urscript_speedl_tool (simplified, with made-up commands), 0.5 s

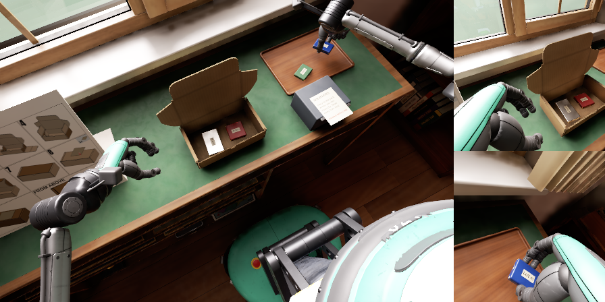R 281 631 611, 1 100 0, 54 0 84, 33, tips 15 22 124, 24 70 125, 6 69 125, -10 40 57, -21 40 52. L -194 531 185, 51 85 16, 29 0 -96, 33, tips 15 -22 124, 24 -71 125, 6 -71 125, -10 -40 66, -21 -40 59. Base. Camera 1476, -4 93 36, 100 5 0

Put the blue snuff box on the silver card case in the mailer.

right: speedl(in_tool([-0.024, -0.153, -0.096, 0.00, 0.01, -0.91]), a=5)
right: rq_move(206)
right: set_thumb([0.000, 0.000, 0.000])
right: set_index([0.000, 0.000, 0.000])
right: set_middle([0.000, 0.000, 0.000])
right: set_ring([0.000, 0.003, -0.002])
right: set_little([-0.001, 0.002, -0.002])
left: speedl(in_tool([0.000, 0.000, 0.000, 0.00, 0.00, 0.00]), a=5)
left: rq_move(167)
left: set_thumb([0.000, 0.000, 0.000])
left: set_index([0.000, 0.000, 0.000])
left: set_middle([0.000, 0.000, 0.000])
left: set_ring([0.000, 0.000, 0.000])
left: set_little([0.000, 0.000, 0.000])
set_base([0.000, 0.000, 0.000])
